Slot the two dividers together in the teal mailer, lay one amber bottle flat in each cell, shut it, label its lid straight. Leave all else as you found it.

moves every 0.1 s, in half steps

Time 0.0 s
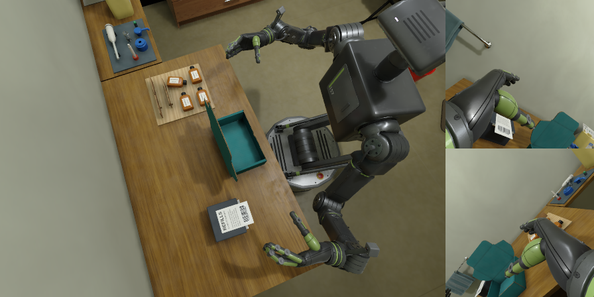C572 R522667396472497404404493528096t515488623i521606624m504606625r487607622l472604602e611717466 L544652241429500570565537566096t515512623i521394624m504394625r487393622l472396602e609726262

hold
R500496500 L500496500
R500488500e500488500 L500486500e500488500
R500476500e502474500 L498474500e500474502
R498464502e502462500 L498464502e500464502
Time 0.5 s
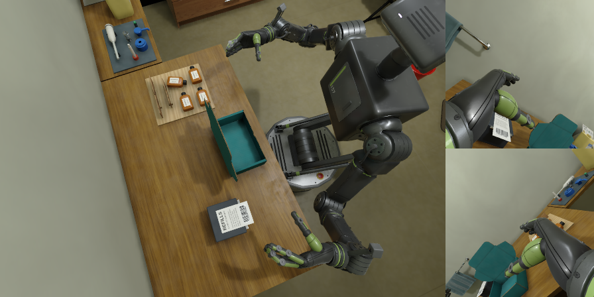C572 R522663396472497404404493528096t515488623i521606624m504606625r487607622l472604602e611714466 L544648241429500570565537566096t515512623i521394624m504394625r487393622l472396602e609723262

R498456502e496458499 L500456502e500458498
R500446500e492456501 L500446500e497452491
R500450500e494456501 L500450500e499454496
R500456500e500458500 L500458500e500458500
R500458500e500458500 L500458500e500458500
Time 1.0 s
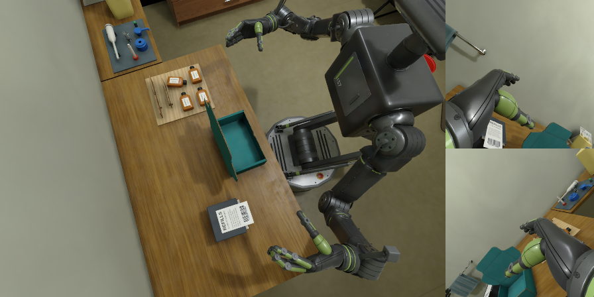C572 R522650396472497404404493528096t515488623i521606624m504606625r487607622l472604602e610703466 L544635241429500570565537566096t515512623i521394624m504394625r487393622l472396602e608711261

R500458500e500458500 L500458500e500458500
R500458500e500460500 L500458502e500460500
R500460500e500460500 L500458502e500460500
R500458502e500460500 L500456500e500458498
R500460502e502460498 L500460500e502460502
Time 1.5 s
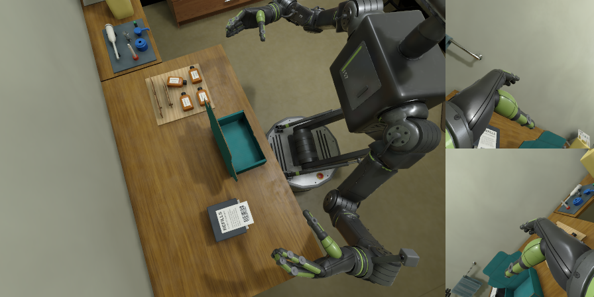C572 R522639396472497404404493528096t515488623i521606624m504606625r487607622l472604602e610692466 L544623241429500570565537566096t515512623i521394624m504394625r487393622l472396602e608700261

R500458500e500460498 L500460500e500460502
R500460500e500460500 L500460500e500460502
R500458500e500458500 L500456500e500458498
R500458500e500458500 L500458500e500458500
R500458500e500458500 L500458502e500458502
